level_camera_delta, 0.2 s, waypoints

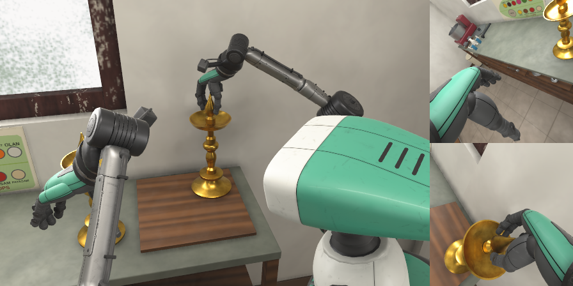R -18 483 1051, 2 100 -1, -64 2 77, 36, tips 15 22 124, 24 72 125, 6 73 126, -10 41 60, -22 40 55. L -219 431 488, 0 100 0, 94 0 -35, 96, tips 15 12 123, 21 -106 124, 4 -106 125, -13 -107 122, -28 -104 102. Base. Camera 1568, 0 50 87, 100 1 0

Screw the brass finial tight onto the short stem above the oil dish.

R499499499499441502501t500499500i500500500m500500500r500500504l500500502 L500500499 B500500500
